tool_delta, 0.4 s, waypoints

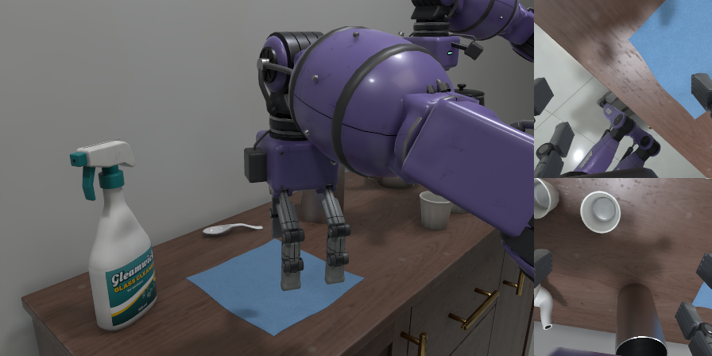R 302 192 894, 0 100 0, -71 0 -71, 128. L 31 291 537, -1 100 -1, -26 1 97, 128. Camera 419, -1 32 95, 100 2 0

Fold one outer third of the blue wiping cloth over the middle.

R500500500500500500501 L502496503499498497500
